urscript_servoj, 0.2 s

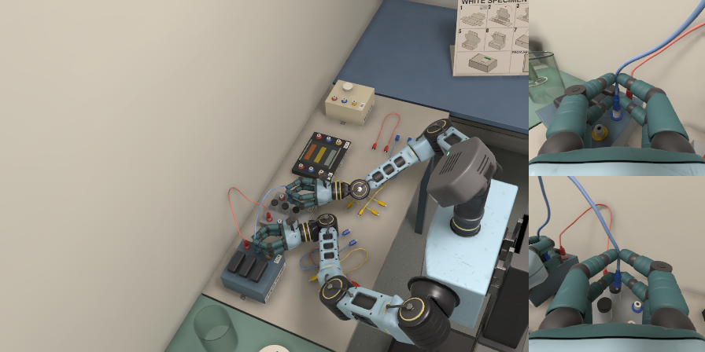R joints 45 52 -78 101 -62 -32 -145, 606 -138 129, 91 41 -2, 42 -91 0, 0, tips 19 -5 132, 19 11 131, -19 12 131, -19 -10 130. L joints 55 -5 -88 54 -29 -99 -164, 624 65 122, 81 59 0, 59 -81 0, 0, tips 18 7 132, 19 -9 132, -19 -11 130, -19 11 130. Torso joints 685. Base. Camera -11 815 1615, 38 -51 -77, -88 -45 -13
servoj([0.7859, 0.9106, -1.3691, 1.7649, -1.0895, -0.5514, -2.5319]) # right
rq_move(255) # right
set_thumb([0.019, -0.005, 0.132]) # right
set_index([0.019, 0.011, 0.131]) # right
set_middle([-0.019, 0.012, 0.131]) # right
set_ring([-0.019, -0.010, 0.130]) # right
servoj([0.9615, -0.0895, -1.5362, 0.9449, -0.5108, -1.7213, -2.8643]) # left
rq_move(255) # left
set_thumb([0.018, 0.007, 0.132]) # left
set_index([0.019, -0.009, 0.132]) # left
set_middle([-0.019, -0.011, 0.130]) # left
set_ring([-0.019, 0.011, 0.130]) # left
set_torso([0.685])
set_base([0.000, 0.000, 0.0000])

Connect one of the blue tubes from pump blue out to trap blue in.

servoj([0.7883, 0.9068, -1.3685, 1.7578, -1.0881, -0.5469, -2.5302]) # right
set_thumb([0.019, 0.028, 0.106]) # right
set_index([0.019, -0.034, 0.093]) # right
set_middle([-0.019, -0.031, 0.095]) # right
set_ring([-0.019, 0.033, 0.094]) # right
servoj([0.9445, -0.1108, -1.5379, 0.8982, -0.5040, -1.6980, -2.8432]) # left
set_thumb([0.018, -0.026, 0.108]) # left
set_index([0.019, 0.037, 0.091]) # left
set_middle([-0.019, 0.032, 0.096]) # left
set_ring([-0.019, -0.031, 0.095]) # left
set_base([0.000, 0.000, -0.0002])
